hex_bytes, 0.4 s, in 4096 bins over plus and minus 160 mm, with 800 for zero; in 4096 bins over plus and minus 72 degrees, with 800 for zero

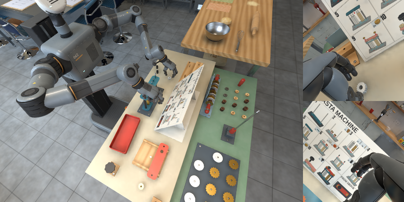R -27 630 412, -1 100 1, 95 1 -30, 70, tips 17 4 123, 27 90 125, 6 90 125, -13 40 67. L 104 811 754, 0 100 0, -95 0 31, 37, tips 17 -20 124, 26 -74 124, 6 -74 124, -13 -41 67. Base. Camera 857, -4 85 53, 100 5 0

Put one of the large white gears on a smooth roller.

4059EB9B48017F984B45B8008008008008008008008008008008008008008008008008008009B2800800800800800800800800800800800800800800800
